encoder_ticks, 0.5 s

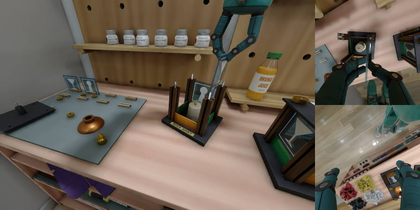R joints 112 108 -75 133 121 -98 -39, 270 -326 386, 0 0 -100, 0 100 0, 126, tips 0 -75 146, 12 74 147, -12 74 147. L joints 97 48 -74 77 -85 94 -38, 540 169 267, -1 6 -100, 4 -100 -6, 0, tips 0 7 145, 12 -9 146, -12 -9 146. Torso joints 481. Base. Head 45 32. Camera 172 63 317, 60 60 -53, 71 -71 0
3321,3279,1194,3561,3430,939,1603,126,0,-75,146,12,74,147,-12,74,147,3146,2599,1202,2930,1078,3121,1611,0,0,7,145,12,-9,146,-12,-9,146,481,0,0,2048,2560,2412

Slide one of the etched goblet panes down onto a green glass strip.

3320,3279,1193,3561,3430,939,1602,126,0,-75,146,12,74,147,-12,74,147,3136,2603,1203,2943,1070,3103,1608,0,0,-8,138,12,3,141,-12,4,141,481,0,0,2048,2558,2413
